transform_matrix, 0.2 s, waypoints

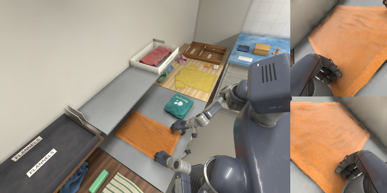R 343 -115 19, 8 2 -100, 96 25 9, 45, tips 14 17 124, 21 77 125, 4 77 125, -13 77 122, -28 79 109. L 340 112 19, 9 -2 -100, -96 26 -9, 45, tips 15 -17 124, 21 -77 125, 4 -77 125, -13 -77 122, -28 -79 110. Base. Camera 186 433 978, 43 -56 -71, -84 -54 -8
right matrix: -0.255 0.963 0.084 0.343 0.967 0.254 0.022 -0.115 0.000 0.087 -0.996 0.019; gripper: 0.045; thumb: 0.014 0.017 0.124; index: 0.021 0.077 0.125; middle: 0.004 0.077 0.125; ring: -0.013 0.077 0.122; little: -0.028 0.079 0.109
left matrix: -0.259 -0.962 0.085 0.340 -0.966 0.258 -0.021 0.112 -0.002 -0.088 -0.996 0.019; gripper: 0.045; thumb: 0.015 -0.017 0.124; index: 0.021 -0.077 0.125; middle: 0.004 -0.077 0.125; ring: -0.013 -0.077 0.122; little: -0.028 -0.079 0.110
base: 0.000 0.000 0.000

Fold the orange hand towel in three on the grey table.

right matrix: -0.255 0.963 0.085 0.343 0.967 0.254 0.022 -0.116 0.000 0.088 -0.996 0.014; thumb: 0.015 0.017 0.124; ring: -0.013 0.078 0.122
left matrix: -0.260 -0.962 0.084 0.340 -0.966 0.259 -0.022 0.112 -0.001 -0.087 -0.996 0.014; thumb: 0.015 -0.016 0.124; little: -0.028 -0.079 0.109
